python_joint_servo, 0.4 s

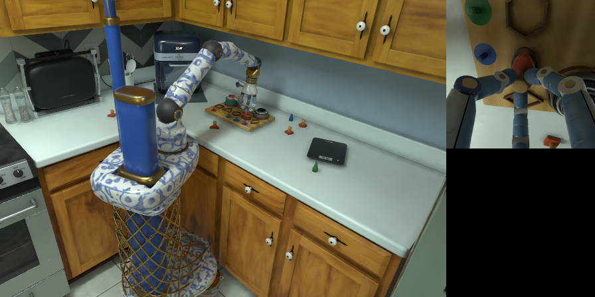R joints 15 45 -8 71 7 72 27, 571 -175 82, -11 6 -99, 63 -77 -12, 15, tips 0 -14 147, 12 7 146, -17 10 147. Torso joints 579. Base. Camera -1049 -700 795, 81 32 -50, 40 -92 4
arm.servo_j([0.262, 0.788, -0.136, 1.233, 0.121, 1.253, 0.471])
arm.gripper.move(0.015)
arm.move_thumb(0.000, -0.014, 0.147)
arm.move_index(0.012, 0.007, 0.146)
arm.move_middle(-0.017, 0.010, 0.147)
torso.move(0.579)
base.move(0.000, 0.000, 0.000)

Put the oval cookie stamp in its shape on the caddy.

arm.servo_j([0.251, 0.797, -0.144, 1.233, 0.112, 1.246, 0.488])
arm.gripper.move(0.000)
arm.move_thumb(-0.001, -0.006, 0.143)
arm.move_index(0.004, 0.004, 0.143)
arm.move_middle(-0.004, 0.002, 0.141)
